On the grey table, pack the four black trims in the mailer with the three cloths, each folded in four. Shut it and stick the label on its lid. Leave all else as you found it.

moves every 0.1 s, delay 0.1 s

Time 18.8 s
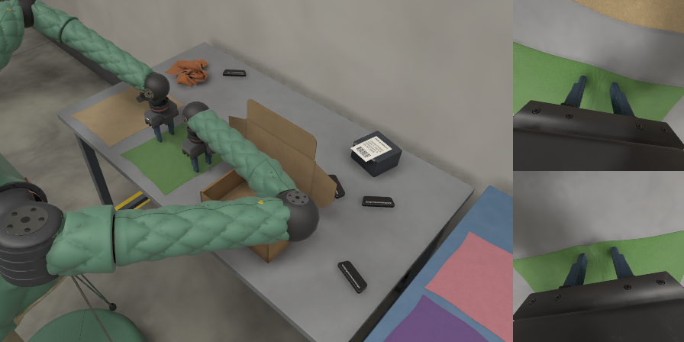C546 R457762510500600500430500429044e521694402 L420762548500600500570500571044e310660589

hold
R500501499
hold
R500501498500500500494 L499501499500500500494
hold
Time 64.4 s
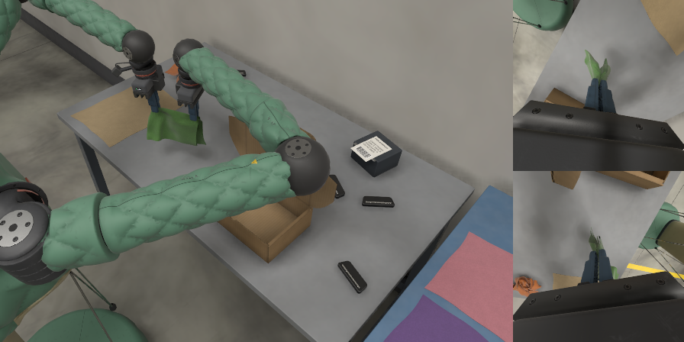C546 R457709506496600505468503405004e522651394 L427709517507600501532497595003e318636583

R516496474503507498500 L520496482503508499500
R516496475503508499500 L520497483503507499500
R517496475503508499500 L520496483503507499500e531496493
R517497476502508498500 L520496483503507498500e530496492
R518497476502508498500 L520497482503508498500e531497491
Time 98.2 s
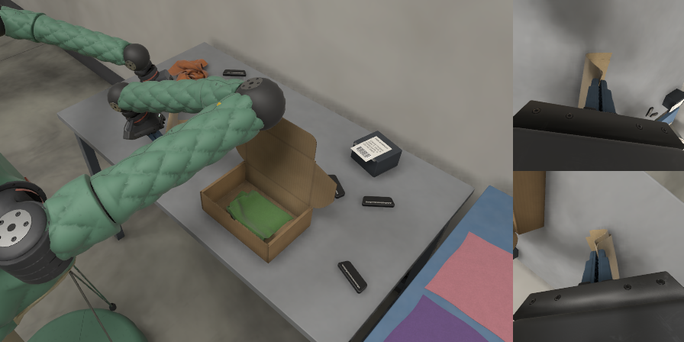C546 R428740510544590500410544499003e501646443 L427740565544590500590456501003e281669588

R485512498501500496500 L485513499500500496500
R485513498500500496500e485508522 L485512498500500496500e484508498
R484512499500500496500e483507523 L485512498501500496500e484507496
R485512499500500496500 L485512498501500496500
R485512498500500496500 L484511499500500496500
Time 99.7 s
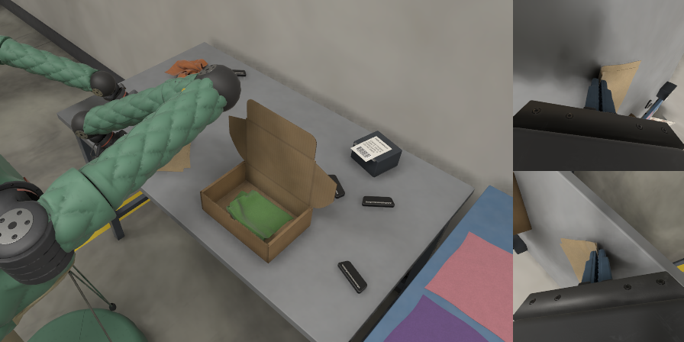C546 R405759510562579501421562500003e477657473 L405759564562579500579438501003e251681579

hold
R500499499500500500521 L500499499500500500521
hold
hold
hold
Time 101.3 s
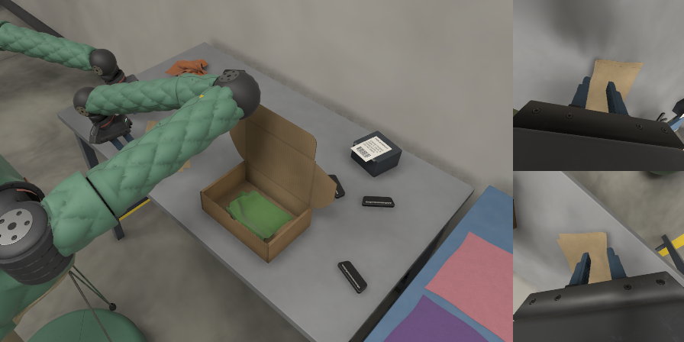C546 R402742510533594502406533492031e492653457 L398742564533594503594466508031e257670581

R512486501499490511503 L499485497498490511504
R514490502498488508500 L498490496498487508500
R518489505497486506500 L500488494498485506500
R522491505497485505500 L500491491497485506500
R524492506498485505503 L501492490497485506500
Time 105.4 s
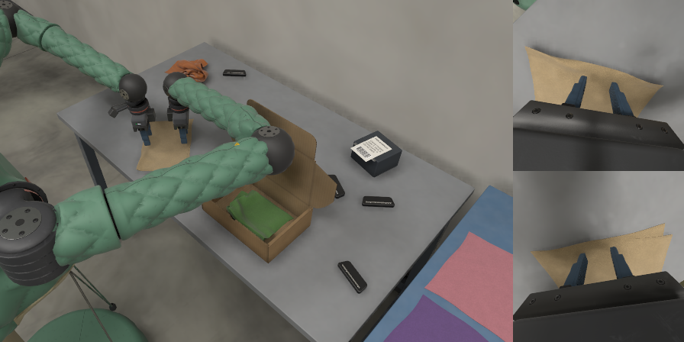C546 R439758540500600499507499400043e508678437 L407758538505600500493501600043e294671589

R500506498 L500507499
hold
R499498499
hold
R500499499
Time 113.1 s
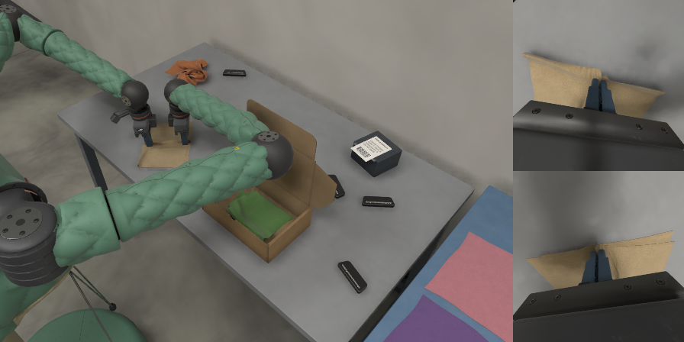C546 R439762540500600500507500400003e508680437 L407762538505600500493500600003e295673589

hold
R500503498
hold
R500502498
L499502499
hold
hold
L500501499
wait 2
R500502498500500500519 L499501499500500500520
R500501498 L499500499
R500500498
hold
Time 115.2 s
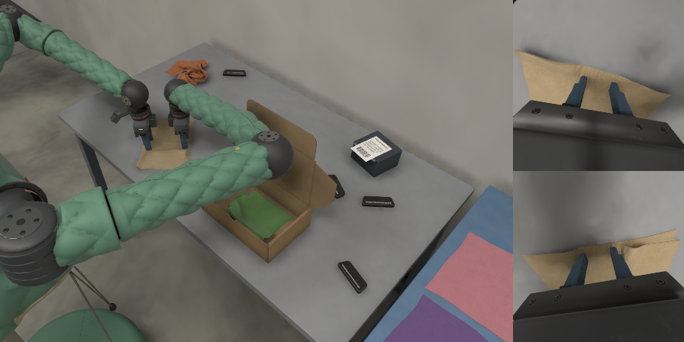C546 R439762540500600500507500400042e508680437 L407762538505600500493501600042e295673589

R500495498500500500518 L500494498501500500518
R500495499 L500495498
hold
hold
hold
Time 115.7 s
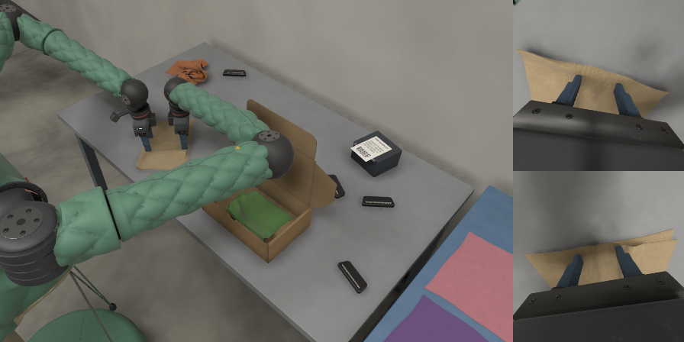C546 R439761540500600500507500400060e508680437 L407761538505600500493500600060e295673589

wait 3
R500500498 L500499499
R500502498 L500501499
R500503499 L500503499
R499503499 L500503499
R499503499 L500502499
R500504499 L500503499
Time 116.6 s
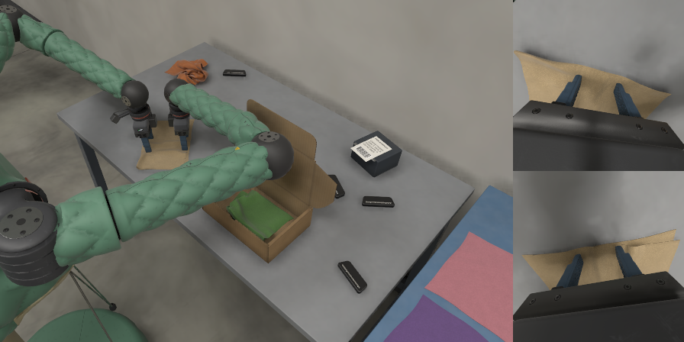C546 R439762540500600500507500400060e508681437 L407762538505600500494500600060e295673589

hold
hold
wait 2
R500504499500500500492 L500503499500500500493
hold
R500503499
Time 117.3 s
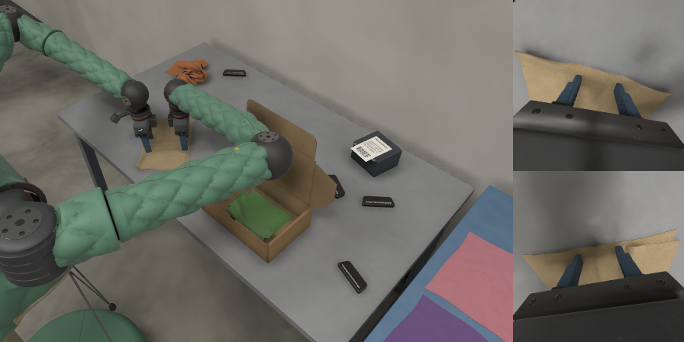C546 R439762540500600500507500400053e508681437 L407762538505600500494500600057e295673589

R500503498 L500502498
R500503498500500500493 L500502498500500500492
hold
L500502499
hold
R500503498500500501493 L500503499500500500493
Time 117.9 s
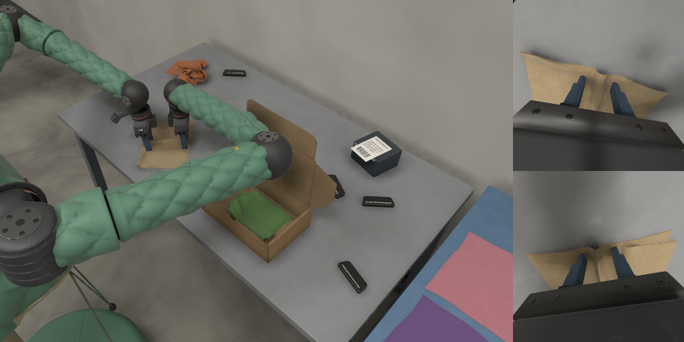C546 R439762540500600500507500400046e508681437 L407762538505600500493500600046e295673589

hold
L500502499
hold
R500503498500500500492 L500502499500500499492
hold
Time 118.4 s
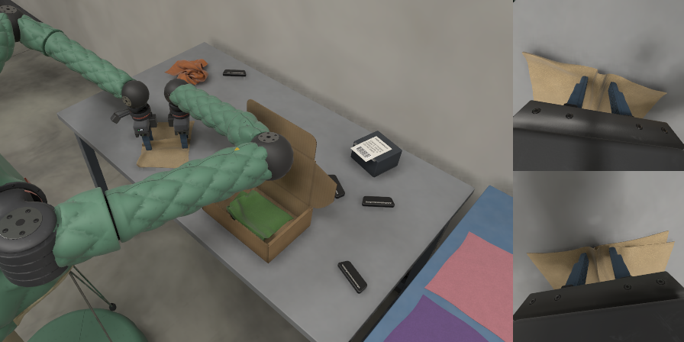C546 R439762540500600500507500400031e508681437 L408762538505600500493500600031e295674589

L500503498
hold
R500504499500500500490 L500503499500500500490
R500503499500500500490 L500502499500500500490
R500503498
hold
R500504498500500500490 L500503499500500500490
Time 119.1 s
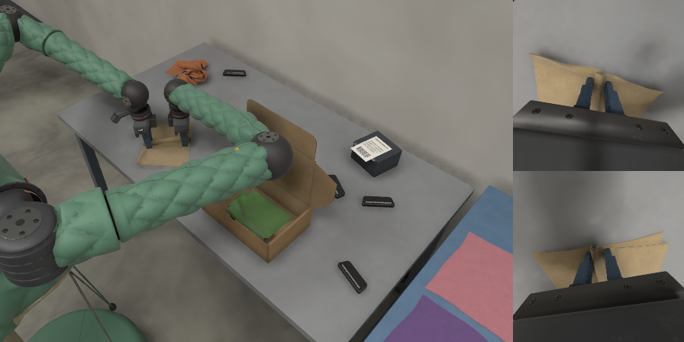C546 R439762540500600500507500400022e508681437 L408762538505600500493500600021e295674589

L500503499500500500490
R500503498
L499502499
R500503499500500500494 L499502499500500500494
R500503498500500500494 L500503498500500500494
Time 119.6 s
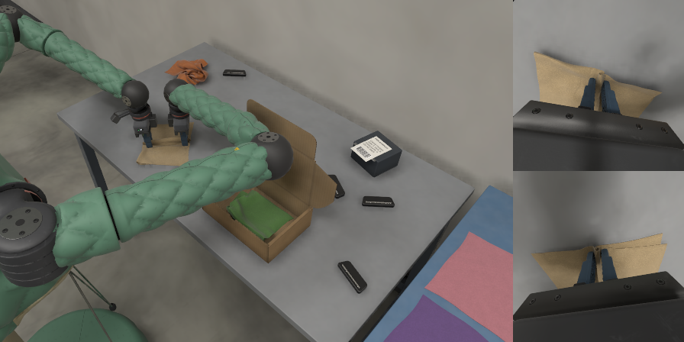C546 R439762540500600500507500400005e508681437 L408762538505600500493500600005e295674589

hold
hold
R500504498 L499502498
hold
R500503498
L500503498
hold
hold
R500504498
hold
hold
R500503498
hold
hold
R500504498 L499502498
hold
R500503498 L500503499
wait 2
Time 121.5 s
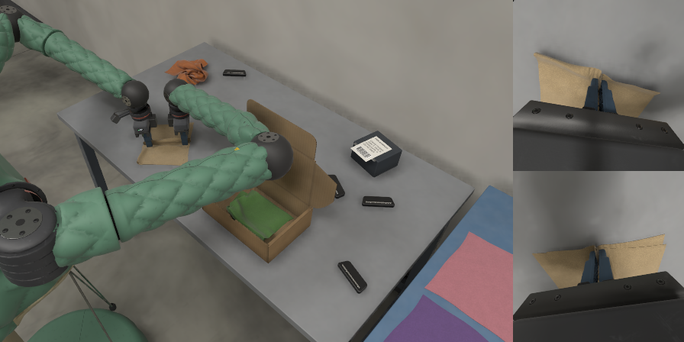C546 R439762540500600500507500400005e508681437 L408762538505600500493500600005e295674589

hold
R500504498
hold
hold
R500503498
hold
hold
R500504498
L500502498
R500503498
hold
L499503499
hold
R500504498
hold
hold
R500503498
hold
hold
hold
R500504498
hold
R500503498
hold
hold
R500504498
hold
R500503498
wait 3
R500504498
hold
hold
R500497498499500501500 L500496498
R500490498 L500489498
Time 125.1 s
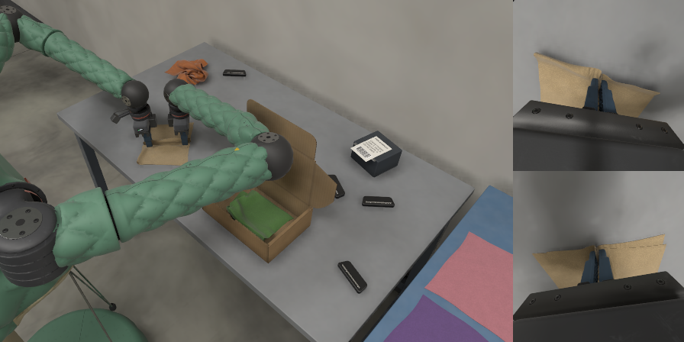C546 R439762540500600500507500400005e508681437 L408761538505600500493500600004e295674589

R500480499500500502500 L500479499501499500495
R500471498500500502500 L499471498
R500468498500500502500 L499469497
R500469498500500502500e500489500 L500469498500500501500e500486500
R501470498500501502500e501487500 L500470499500501501500e502486499
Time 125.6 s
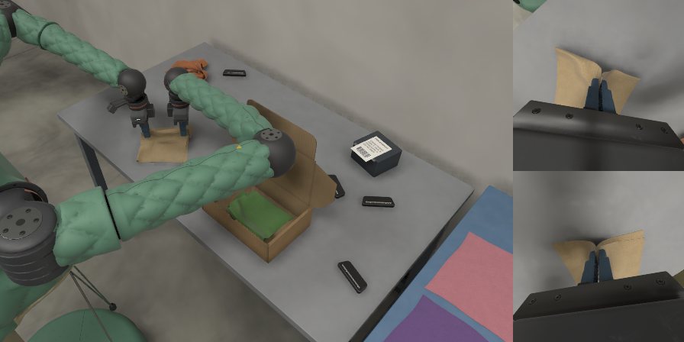C546 R439748540496600499507500400005e509675435 L407748538505600501492500600003e293667589

R501470497500503501500 L501470498500503500500e501488499
R501470494500504501500 L501471496500504500500e502489499
R501472491500504501500 L501472495500504500500
R502472489500504500500 L502472494500505500500
R503472488500505500500 L503472494500505500500
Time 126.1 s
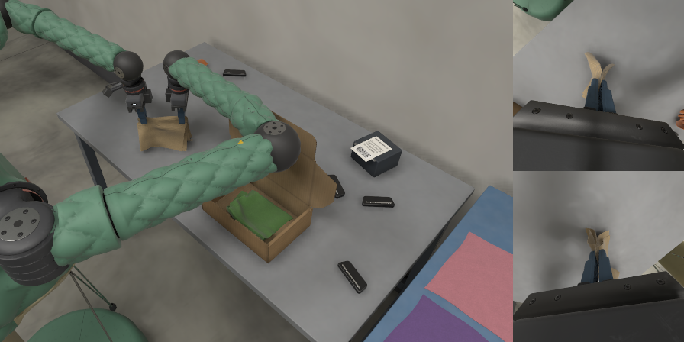C546 R440732537495600500500500400005e511667431 L408732536505600500500500600003e292660588

R504473487500506500500 L503474493500505500500
R505474485500507500500 L505474492500506500500
R507476483500507500500e505489487 L508476490500507500500e511489500
R509478481500507500500e506490484 L510478488500508500500
R510479479500506500500e506492483 L511479487500507500500
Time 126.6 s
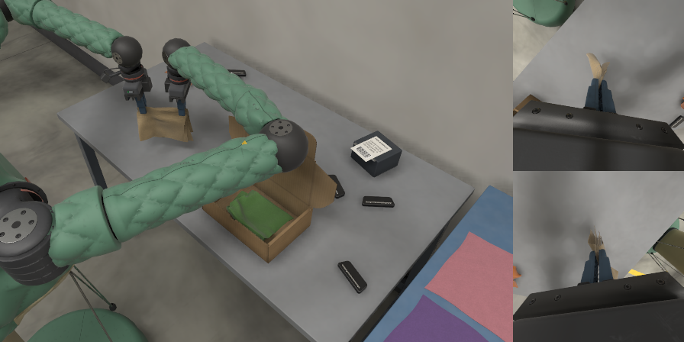C546 R443719529495600500488500401005e515660422 L412719532505600499512500599003e297653588

R511481479499506500500 L512481486500507500500
R512483478499507500500 L513483485500507500500
R512485478500506500500 L513485485500506500500
R510488481500505500500 L511487487500505500500
R507492487500504500500 L508491490500504500500
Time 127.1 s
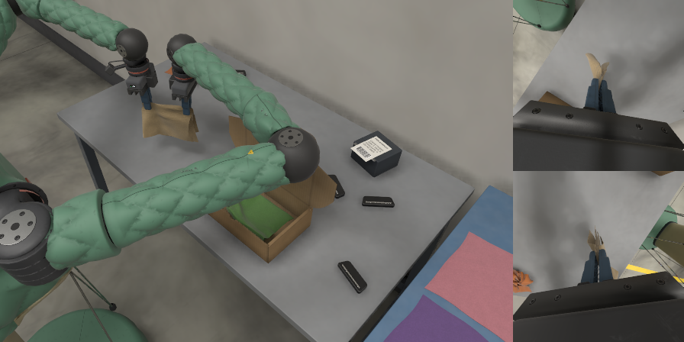C546 R449711518495600501476499403005e518656410 L418711525505600499523500597003e306649587

R504495493 L504496495
hold
hold
hold
hold
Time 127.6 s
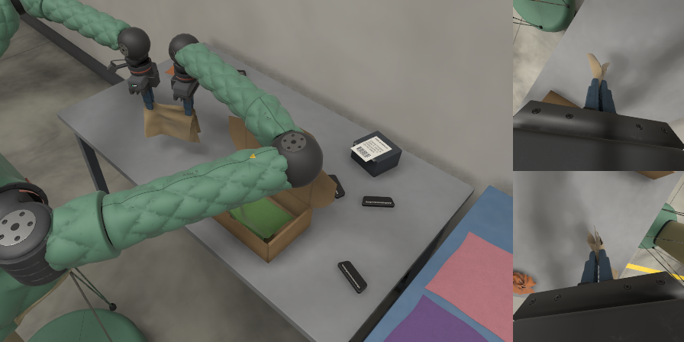C546 R450710516495600501475499403005e519656408 L420710524505600498525500597003e308649587

L500498498
hold
R501498496 L502498497501501500500
R504498491501502500500 L505498494501502500500
R508497485502504500500e504500485 L510497490502503499500e517497499
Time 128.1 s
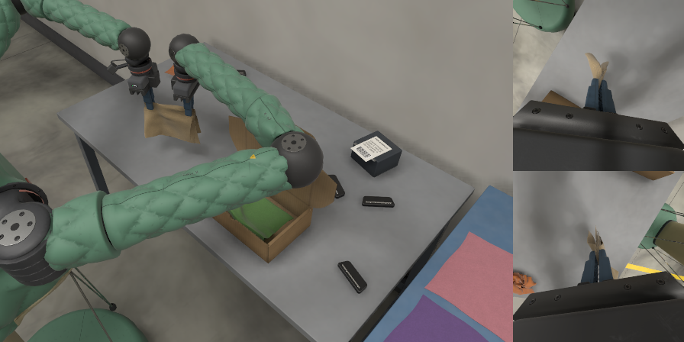C546 R451710515495600501474500404005e520656406 L421710523505600499526500596003e310648587

R513496478502505499500 L515496485503505499500e524495498
R515495474503506499500 L518495482503507499500e529497497
R517496473503507499500 L520496481503507499500e531498496
R517496474503507498500 L521496481503507498500e531497495
R516496474503507498500 L520496482503507498500e530498495
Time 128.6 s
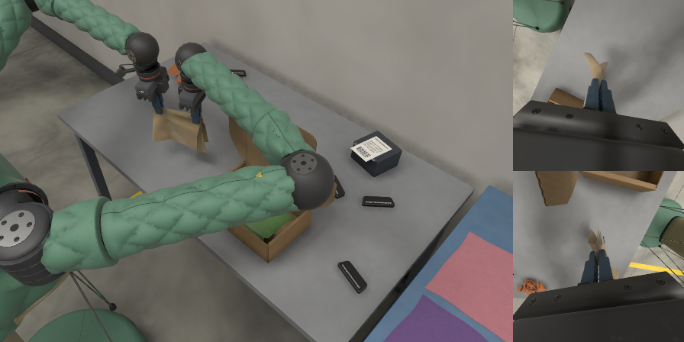C546 R458708504497600506464505407005e523655393 L429708515507600503536494593003e321645585

R516496475502507499500 L520496483503507498500e532498493
R517497475502507499500 L520497482503507499500e532499493
R518497475503507499500 L521497482503507499500e532499492
R518497477503506499500 L521497482503507498500e530500492
R519497478503506498500 L521498482503507498500e529500492
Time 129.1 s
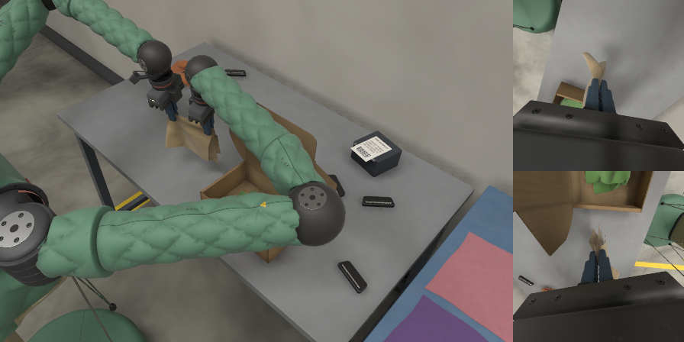C546 R470707489501599513451511413005e525656369 L443707505511599508549488586003e340641580

R520498478503506498500 L521499483503506498500e530500490
R519499479503505498500 L521499483503505497500e528500490
R520498479503505497500 L522498482503505497500e529500489
R521498479503504497500 L522498482503504497500e529499488
R521499478503503497500 L522499481503504497500
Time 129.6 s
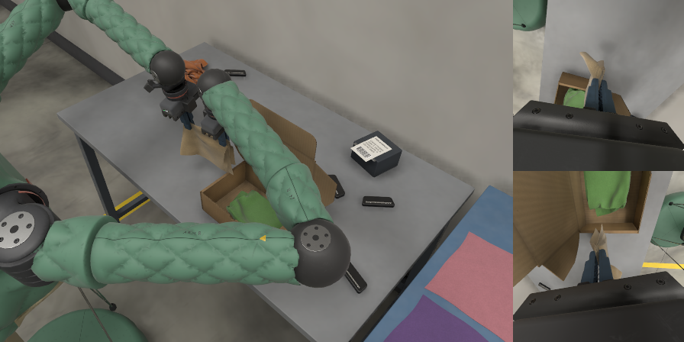C546 R482707477506598518444519420005e524659349 L456707495516598513556481580003e356638574

R521499478503503497500 L522499481503504497500
R521499479503504497500 L523499482503503497500
R520499480503504497500 L523499483503503497500
R521499480503504497500 L523499483504504497500
R521499479503504497500 L523499482504504497500e529497481
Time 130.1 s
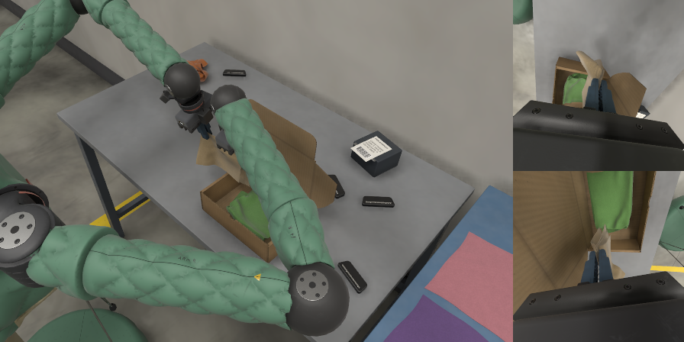C546 R494707465513596524439526425005e520663331 L470707485521596517560473575003e371638565

R521499480503503497500 L523499483503504497500
R521499481503504497500e491504473 L524499484503504497500
R521499482503504497500 L525500485504504497500
R522500482504504496500 L526500486505504496500
R522503484506504494500 L525502488506504494500
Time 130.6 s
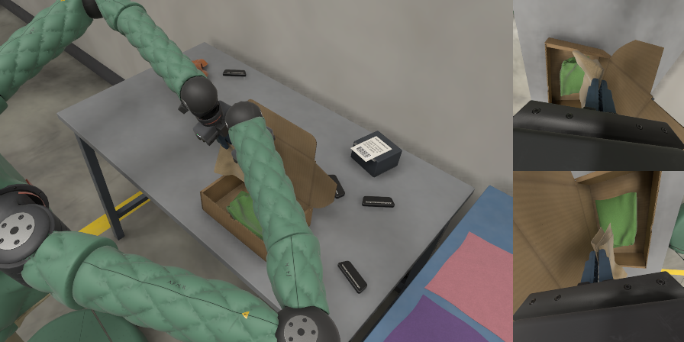C546 R507708454520594529436535431005e514666314 L484708476528593523564465568003e385636555

R522506488507503493500 L525506492507503493500
R521512494507501493500 L523512497507501493500e521504483
R519518501507500493500 L520518500507500493500e520508485
R517522505507500493500 L517522504507500492500e517511488
R514524506507500493500 L513524506507500492500e514512491
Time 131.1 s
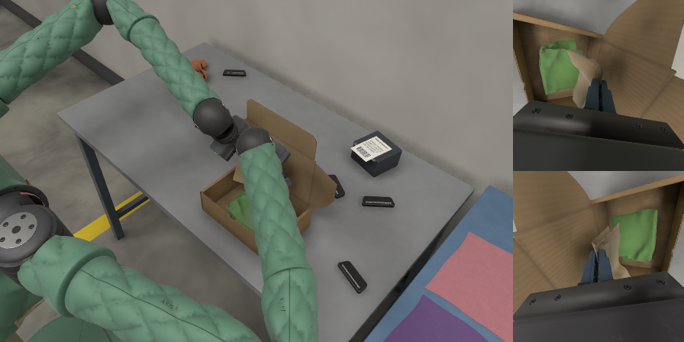C546 R519717452532586540440551439005e510671305 L497716474540585534560448561003e394637548

R510525507507500493500 L509525507507500493500e513514493
R505522507506500494500 L505523506506500494500e512514494
R502519504504500495500 L502519505504500495500e509514496
R500512502503500497500 L501512503503500497500e507512497
R499504501 L500505501e506507496
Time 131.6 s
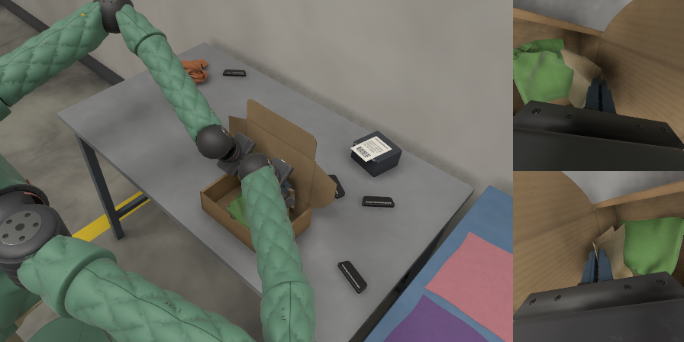C546 R523729455540578548445562444005e509675303 L501728477548578541554437555003e398642546

hold
R499498500 L498498500
hold
hold
hold
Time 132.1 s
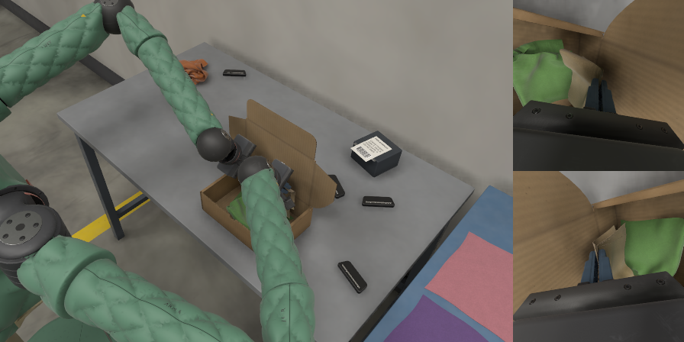C546 R523729455540578548445563444005e509675303 L501729477548577542554437555003e398642545

R498498501 L497498501
hold
R498498501
hold
hold
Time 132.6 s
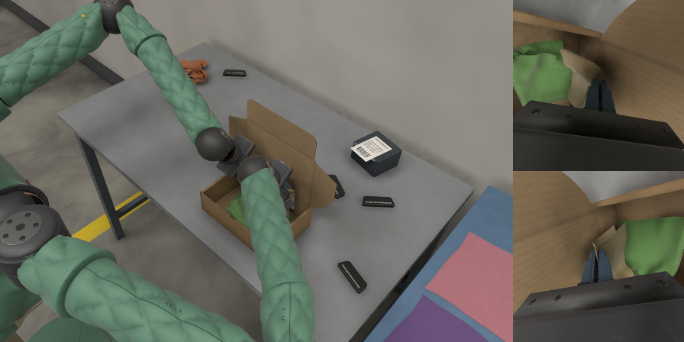C546 R523729455540578548445563444005e509675304 L501729478548577542554437555003e398642546

hold
hold
hold
R499501501 L499502501
R500505501 L500505502
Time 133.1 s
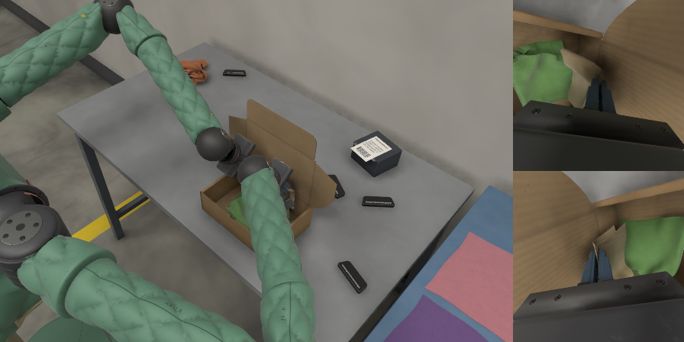C546 R523729456540578548445563444005e509675304 L501729478548577542554437555003e398642546

R501509502501500499500 L501509502
R501511501 L501512501
R498509498499500500500 L498510498499501500500
R494505495497500502500 L494505494497501502500
R490502491496500503500 L490501491496500504500
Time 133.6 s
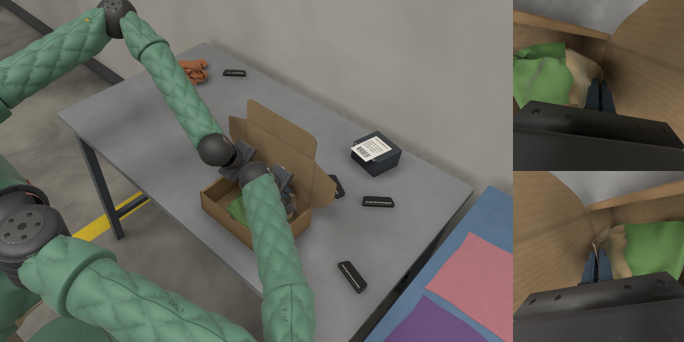C546 R523735455539579547445561443005e509677304 L501735477547579540556439556003e399646546

R488500489496500504500 L487500489496500504500
R487499488495500505500 L486500488496500504500e503504498
R487500488495500505500 L487501488496500505500
R488504489495501504500 L488504489495500505500
R489507490495500504500 L489507490495500504500
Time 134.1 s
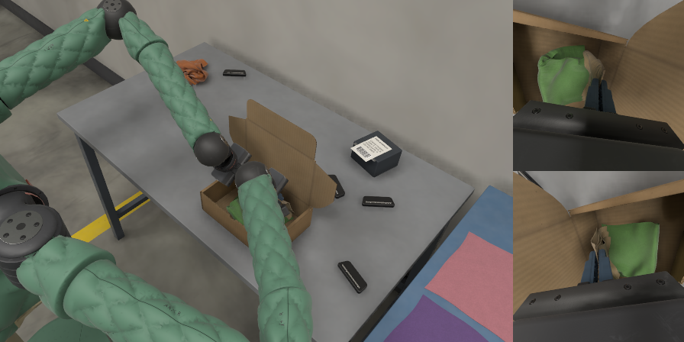C546 R517736449533586540440551439005e508676302 L494736471540586533561449561003e398648547

R489509492495500505500 L489509491495500504500
R490510491495500505500 L490510492495500505500
R490510491496500504500 L490510492496500505500
R490510491496500504500 L490510491496500504500
R491510491495500504500 L490510491496500504500
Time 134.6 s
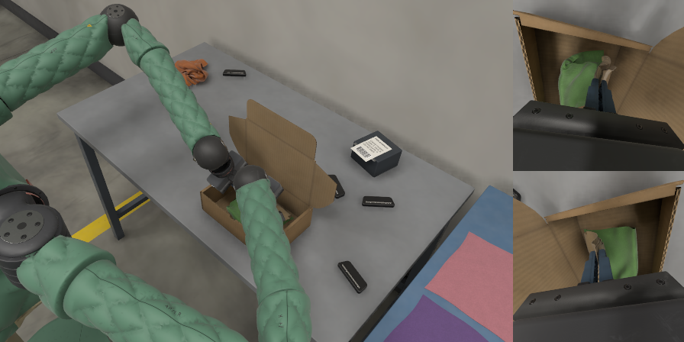C546 R512743444525591533436541435005e508677301 L489743466532591525564460565003e399654548

R491510492496500504500 L491510493496500504500
R491511493496500504500e502499503 L491511493496500504500e503511499
R491511493496500504500 L491511493496500503500e504513498
R492510493497500503500 L491511492497500503500
R492511493498500502500 L492511493498500502500
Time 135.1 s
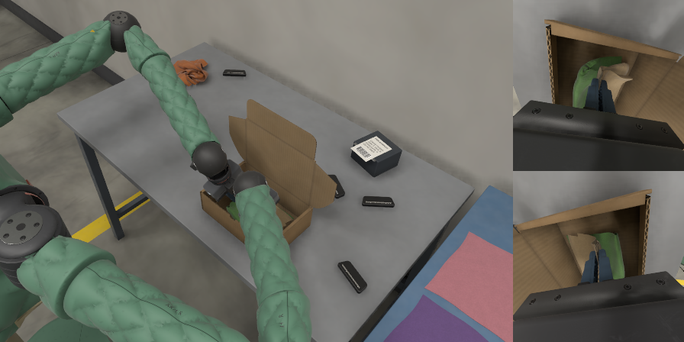C546 R508749440518595526433531432005e508677302 L485749462526595519567469567003e399659549

R493509494 L494509494498500501500
R495505496499500501500 L495506496499500501500
R497502498
hold
hold
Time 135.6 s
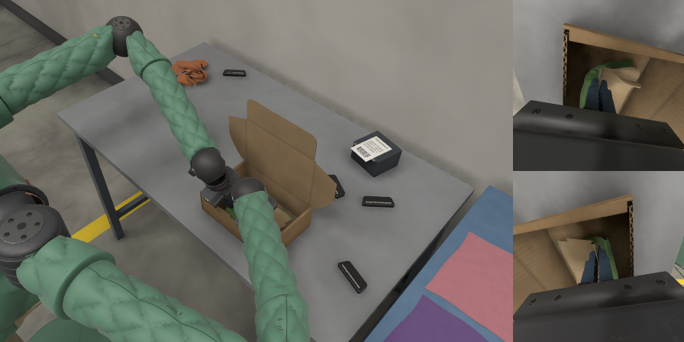C546 R506753438516596525433529432005e507677301 L484753460524595517567471568003e400662548

hold
R499498500500500499522 L498499500500500500523
hold
hold
hold
hold
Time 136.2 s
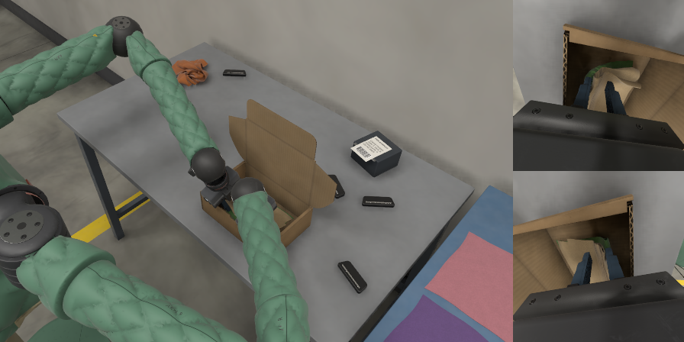C546 R506753438517595525433530432027e507677301 L483753460524595517567471568026e400662548

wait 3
R496492498499500501500 L497492497499500501500
R494484496497500503500 L495484495497500502500
R493475495496500504500 L494475495495500504500
R494469496494500506500 L494470497494500505503
R496467499493500507500 L495468501494500507500e495495504
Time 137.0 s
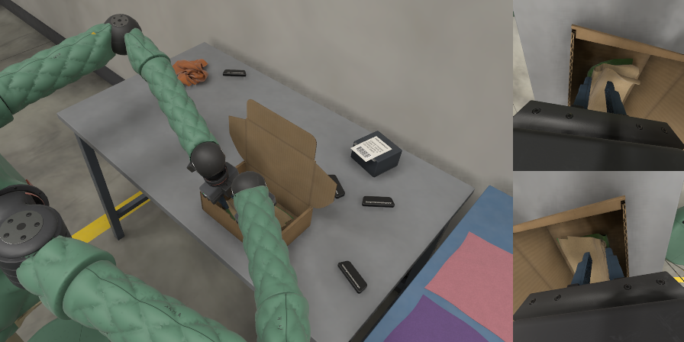C546 R505747436513597521432525431027e507676301 L482747459521597513568476569026e399660550

R499467503492500507503 L495467505493500509500e493495506
R501469506491500507500 L496468509493500508500e491497508
R502470508491500507500 L497470513493500507500e491499508
R502476508494500505500 L497477513494500506500
R501483506496500503500 L497484509496500504500
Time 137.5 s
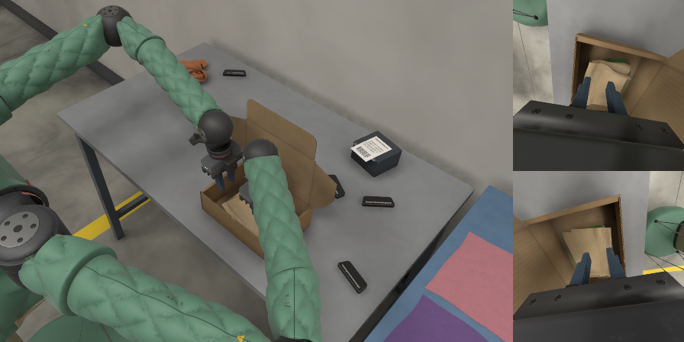C546 R505729439499600505430503429030e513671311 L480729463506600499570496571029e392656555

R500491503 L498491504499500502500
L499496501
hold
hold
L492498507
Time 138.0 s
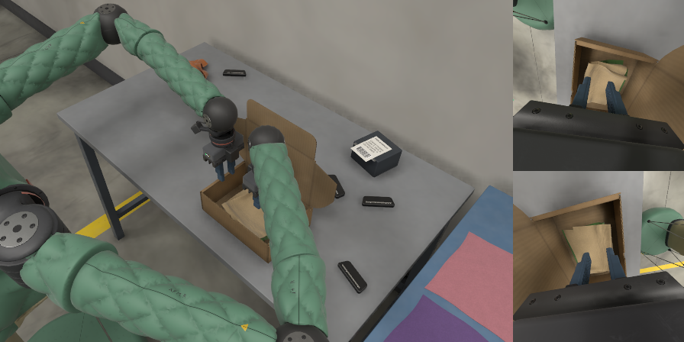C546 R506726440497600503430500429030e513670313 L480726465503600497570500571029e391656556

L485496516500501500503
L477493525500502501500
L472493531501503501500e473498520
L470493535e468497522
L470493535501503501500e467498521
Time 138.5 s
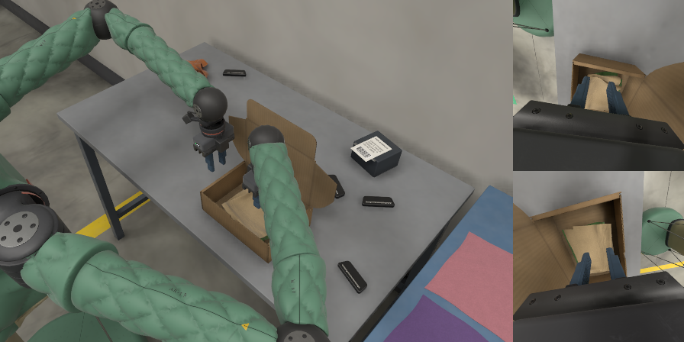C546 R506726440497600503430500429030e514670313 L471724475502600498572500569032e380655564

L471494535501503501500
L473494535501503501500
L473495536501503501500
L473496537501503501503e466502516
L473497538500503501500e463502516
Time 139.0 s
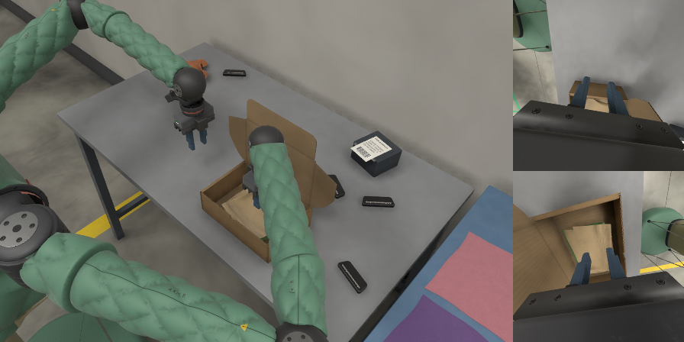C546 R506726440497600503430500429030e513670312 L455722497501600500576500565032e355654578

L473498538500504500500e462504515
L475499537500504500500e464506513
L476499538500504500500e465507511
L477500539501505500500e465508510
L477500540501505500500e466507508
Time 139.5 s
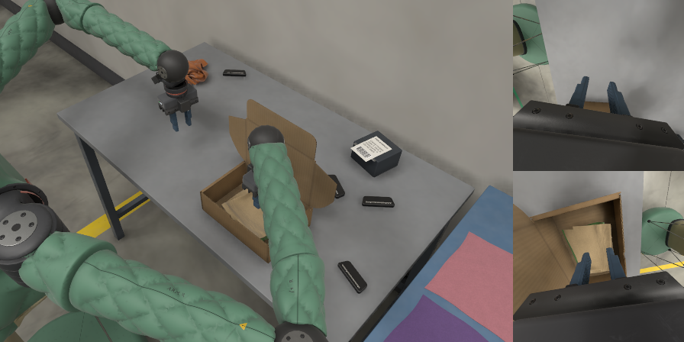C546 R506726440497600503430500429030e513670312 L441721518500600499581500559035e332655585

L478499540500504500500e466507507
L479499541500504500500e469506505
L480499541500504500500e470505504
L481499540500505500503
L481500542500505500500
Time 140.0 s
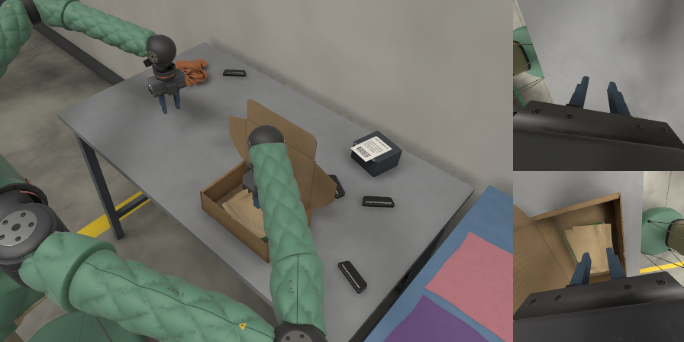C546 R506726440497600503430500429030e513670312 L430722541500600499586500551035e311658588

L482500541501504500500
L483500542501504500500
L483500541500504500500e479504500
L483500543500504500500e479504500
L484500543500505500500e482505500
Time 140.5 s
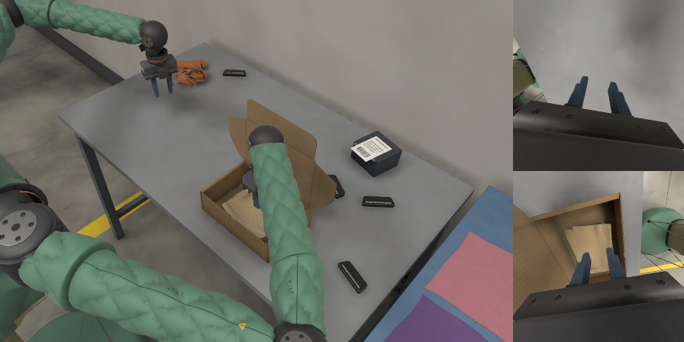C546 R506726440497600503430500429030e513670312 L421723564500600500590500544038e295661589

L485500543500505500500e486504499
L485501542501504500500
L486500542501504500500
L486500544500505500503
L487501543500505500500e495503500
